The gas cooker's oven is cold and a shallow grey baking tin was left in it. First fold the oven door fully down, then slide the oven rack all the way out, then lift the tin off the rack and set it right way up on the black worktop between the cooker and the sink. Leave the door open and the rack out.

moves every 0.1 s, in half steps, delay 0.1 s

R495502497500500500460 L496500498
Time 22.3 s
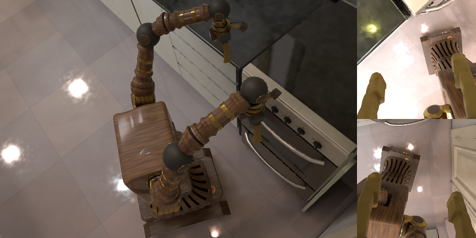C561 R520730356500600500524500403100e457709325 L503744449500600500524500403100e428712453

R502508501500502500460
R511524505503502499460
R524552514504508500460 L496500500
R539576521509516500479
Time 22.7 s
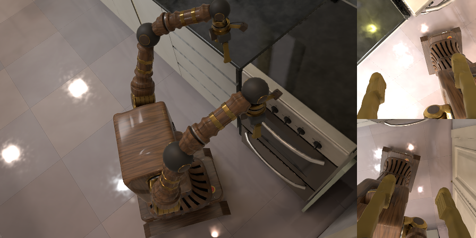C561 R522732357500600501523501403053e457709325 L503744449500600500524500403100e428712453

R549596526513526500500
R556608532519534498500
R556610532521538499500 L496500498
R551608532523540498500
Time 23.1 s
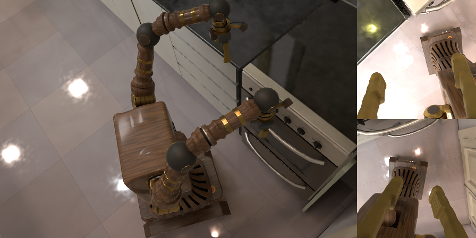C561 R531749362500600509507509401042e460710325 L503744449500600500524500403100e428712453

R548606530523542498500
R541604529523542498500
R535604528522542500500
R530604526522542500500
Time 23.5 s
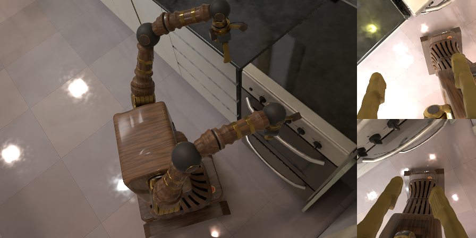C561 R540770368505597523480524405042e464712325 L503744449500600500524500403100e428712453

R524606525523542498500
R519606525523542498500
R516608526523540498500
R516610528522540500500
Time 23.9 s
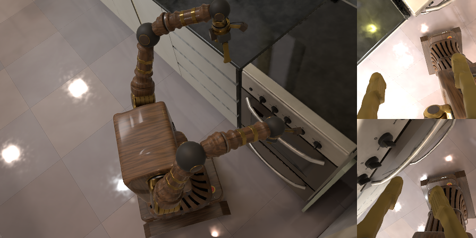C561 R544787372511594533459534415042e466713326 L503744449500600500524500403100e428712453

R516614530522540500500
R518618536522540500500
R524618543521538499500
R527612549519534498500
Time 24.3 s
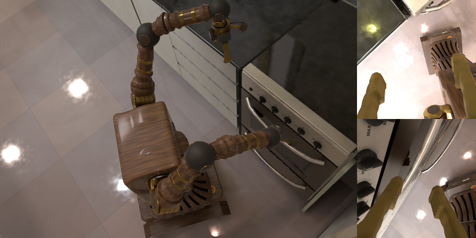C561 R549810379521588542439545435042e476719327 L503744449500600500524500403100e428712453

R527598549514526498500
R522580542510516498500
R516562535
R513548528
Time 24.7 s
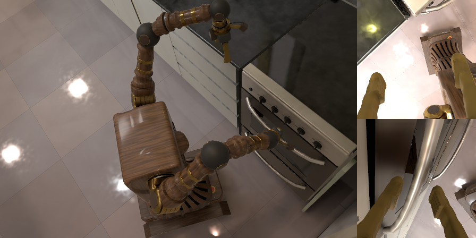C561 R553824386526586544432549446042e484726330 L503744449500600500524500403100e428712453

R508532520
hold
hold
hold
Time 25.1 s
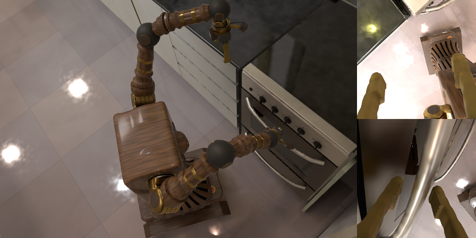C561 R555830389527585545432550446042e489731333 L503744449500600500524500403100e428712453

hold
hold
hold
R495496497
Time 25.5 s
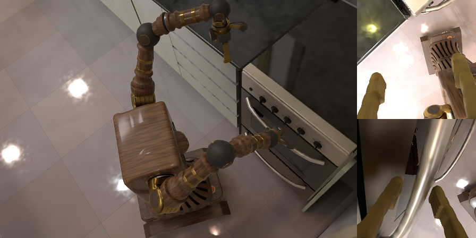C561 R555830389527585545432550446042e489731333 L503744449500600500524500403100e428712453

hold
hold
hold
R496498498500500500460 L496502498500500500460
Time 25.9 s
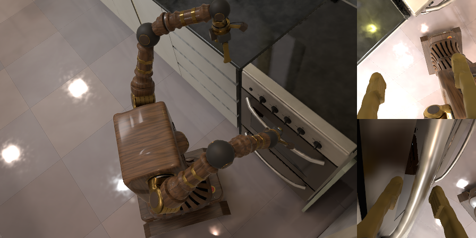C561 R555829389527585545432550446042e488731333 L503744449500600500524500403100e428712453

R496498498500500500460 L498514495500500500460
R497498496500500500460 L502530487500500500460
R491500491501500498500 L505554476500498500460
R481502484504500497500 L509574467498496499467
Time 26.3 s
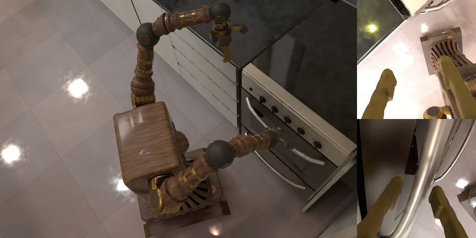C561 R554829389527585545432550446042e488731333 L503747448499600500524500403057e427712453

R468506475505500494500 L513592460495490497500
R456512467506500492469 L514600458489484495500
R428524443510500489500 L512604452484478492500
R412534430513498486500 L513604451480476490500e538522523
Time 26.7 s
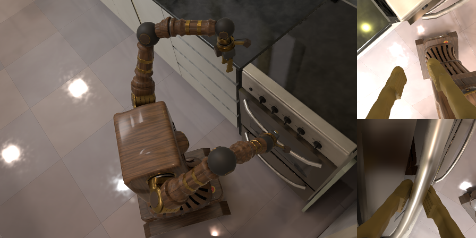C561 R550830385531582547434555448013e489729326 L506764441501600496530496405034e427712454

R403546424514498485500 L516606452478474491500
R403552424515498483500 L517604455475474488500
R405560425515498483500 L518602458475472488500
R408568429515500483500 L517602461474470485500
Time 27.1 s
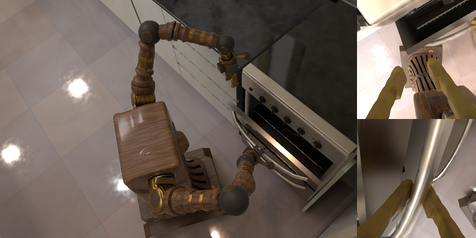C561 R535837373540574555441566453012e496737296 L510782433508598484544482412034e429714458

R411574432515500483500 L517598466475470483500
R414580434515500483500 L517596470476470481500
R419586438515500483500 L517594475476470481500
R422592440513500482500 L518592477477472480500
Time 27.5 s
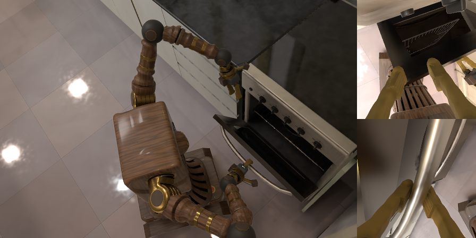C561 R521849362548562562450577461012e500762272 L513800427521594472556465425034e431717461

R427598444513500482500 L517592484479472479500
R431604449513500482500 L518590486479470479500
R437610451513500482500 L518590491480470477500
R441614456513500482500 L521592494480470477500
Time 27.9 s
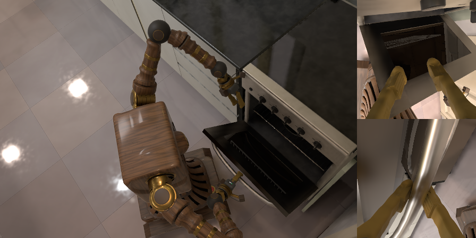C561 R509865352556549567461587469012e495788260 L517817424537586465563449442034e436721464

R448618461513498482500 L521592499483472476500
R454622466512498484500 L522592500484472474500
R460624472512498484500 L521590502484472474500e583590521
R468624475512498484500 L523590502485470472500e586602520
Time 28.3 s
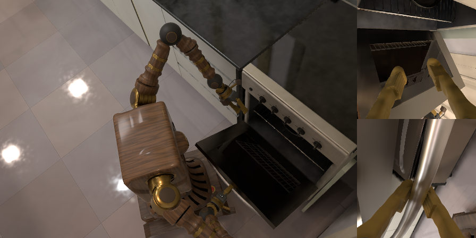C561 R501885346561535571472593478011e491809260 L521833424555575464563434459034e447729467

R474624481513498482500 L528590502486470473500e586614515
R480622486513498482500 L531592504487470472500e583630516
R486622491512500484500 L538594505489472472500
R491616496512500484500 L541594507490472471500
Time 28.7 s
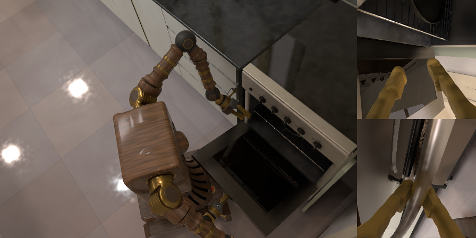C561 R497907343564520574484598487011e486829270 L526850424572563470558422476034e460746470

R496596498508500488500 L552592508492472471500
R497574501506500492500 L560590509493472470500
R497552501503500495500 L565580507493474472500
R497538501502500496500 L566570506494476475500
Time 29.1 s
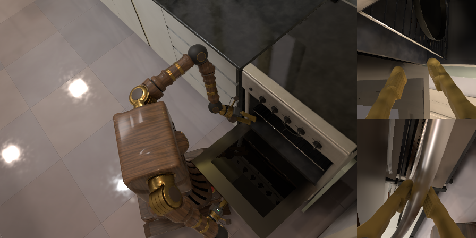C561 R497923343565509575493600494011e477846283 L535867426585548480547412489034e470770470

R497530501501500498500 L556550503498482481500
R497524501 L544532501498488486500
L526512502
L511504501
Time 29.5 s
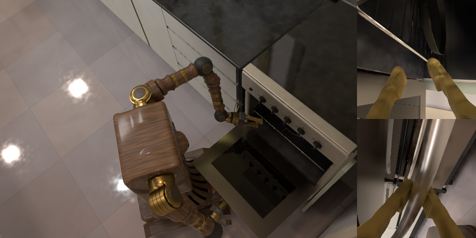C561 R497928343565505576496600497011e472852288 L545876426592538489538408495034e475787465

hold
hold
hold
hold
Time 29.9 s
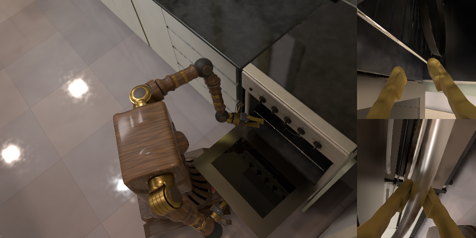C561 R497928343565505576495600497011e472852288 L545876427592537489537407496034e475789465

L498496499
L498494499
hold
L498496499
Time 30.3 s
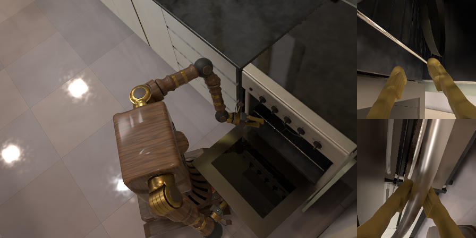C561 R497928343565506576495600497011e472852288 L545876427592537489537407496034e475789465

hold
hold
R496504498496500503527 L508504502501496498500
R493500496 L522510504500492496500
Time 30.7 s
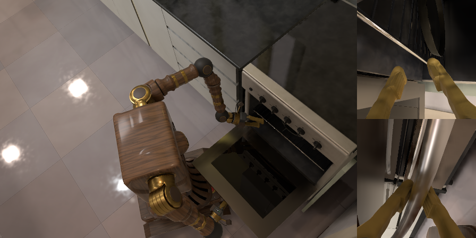C561 R497928343565506575495600496012e472852288 L546876427592537489537407496034e475788465

R486494487 L539518506498488490500
R478490472 L551520505498486486500
R461486452500500500500 L552520503
R447482439 L547514500501494494500
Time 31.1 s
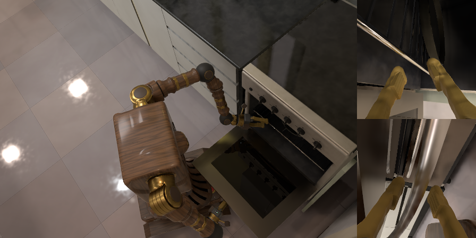C561 R493927339565508575494600495038e472851285 L554880428595531496531405499034e476796460

R438480430 L538510500
R438482430 L530508499
R448484442 L518504500
R459488456e485496472
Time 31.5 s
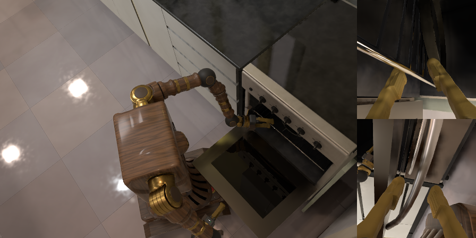C561 R484925328565508575494600495038e470849280 L560882428595530497530405499034e477799457

R478492476
R490496488
hold
hold
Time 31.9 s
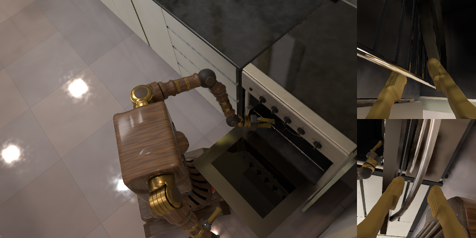C561 R480923324565507575494600495038e467849276 L561882428595531497530405499034e477800456

hold
hold
hold
R501500503 L496498500
